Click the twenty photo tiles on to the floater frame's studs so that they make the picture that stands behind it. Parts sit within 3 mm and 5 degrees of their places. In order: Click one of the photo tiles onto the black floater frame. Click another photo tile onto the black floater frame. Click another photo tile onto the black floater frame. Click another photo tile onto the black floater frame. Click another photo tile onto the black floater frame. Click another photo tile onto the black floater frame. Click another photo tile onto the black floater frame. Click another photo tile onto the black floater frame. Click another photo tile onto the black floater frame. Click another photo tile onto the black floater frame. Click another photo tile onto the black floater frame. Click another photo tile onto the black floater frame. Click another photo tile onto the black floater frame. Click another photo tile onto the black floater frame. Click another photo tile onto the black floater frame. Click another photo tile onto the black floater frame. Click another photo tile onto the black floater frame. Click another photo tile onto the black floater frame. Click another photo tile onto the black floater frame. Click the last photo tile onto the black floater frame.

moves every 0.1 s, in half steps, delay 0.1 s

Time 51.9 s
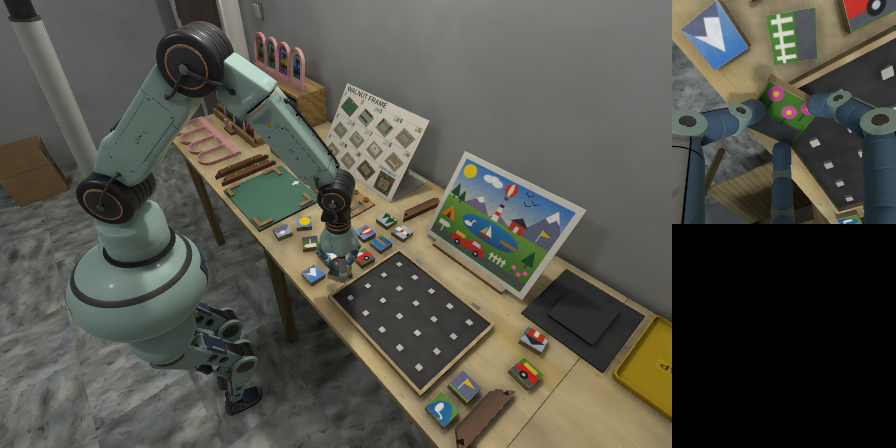C543 R497678397500600500593500462043t500474645i528514646m472514646e440549408

B502477500
B502482500
B501486500
B501491500
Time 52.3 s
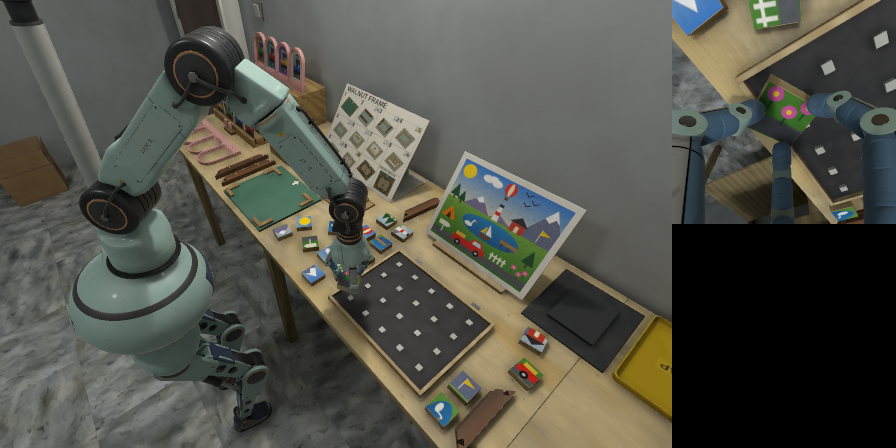C543 R503678390500600500593500462043t500474645i528514646m472514646e446549400

hold
B503497500
B509491500
B517483500
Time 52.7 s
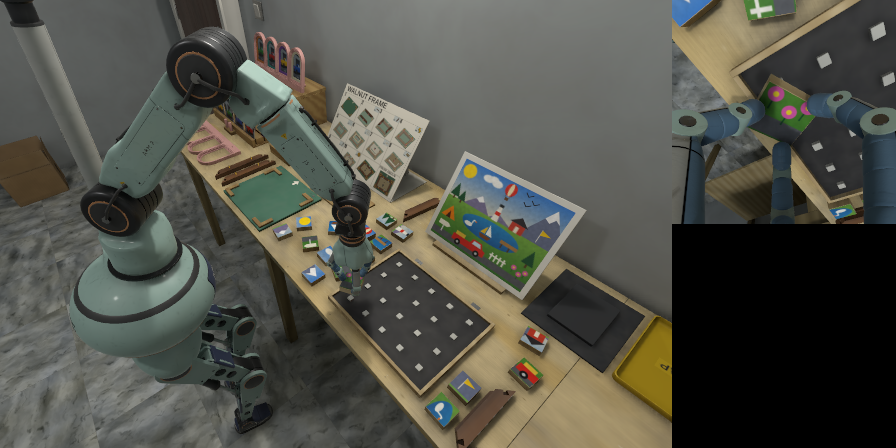C543 R504677389500600500593500462043t500474645i528514646m472514646e448549398

B524476500
B529471500
B533468499
B534467499
